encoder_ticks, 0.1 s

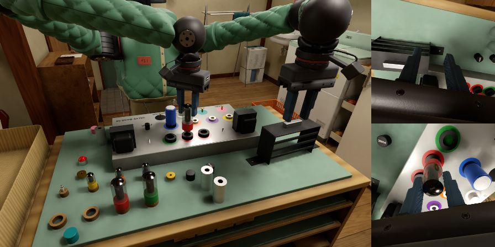R joints 121 23 -111 102 -65 77 -68, 727 28 158, 0 0 -100, -67 -74 0, 31. L joints 113 37 -105 79 108 -92 40, 908 246 209, 0 0 -100, 0 -100 0, 36. Torso joints 489. Base. Camera 1303 -129 470, -83 22 -51, 25 97 0
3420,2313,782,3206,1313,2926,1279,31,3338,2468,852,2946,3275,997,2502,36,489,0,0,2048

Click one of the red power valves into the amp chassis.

3414,2313,780,3209,1307,2921,1282,19,3338,2468,852,2947,3275,997,2502,36,489,0,0,2048
